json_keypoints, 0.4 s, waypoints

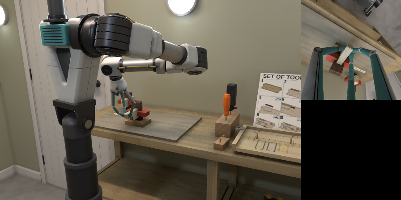R 364 94 92, 29 6 -95, -15 99 2, 12, tips 0 -27 198, 4 4 199, -3 4 199. Base. Camera -573 -801 505, 76 60 -26, 61 -79 -3
{"arm": {"points": [329.5, 86.8, 206.2, 366.8, 78.5, 91.3, 362.0, 109.8, 91.9], "thumb": [0.0, -26.5, 198.3], "index": [3.9, 3.8, 198.8], "middle": [-3.0, 3.7, 199.4]}, "base": [0.0, 0.0, 0.000]}

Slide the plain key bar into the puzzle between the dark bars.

{"arm": {"points": [364.1, 91.6, 206.3, 403.7, 70.8, 91.3, 395.1, 127.6, 92.4], "thumb": [0.0, 2.9, 188.5], "index": [-30.9, -17.5, 177.5], "middle": [32.7, -18.7, 176.9]}, "base": [-0.1, 0.0, 0.000]}
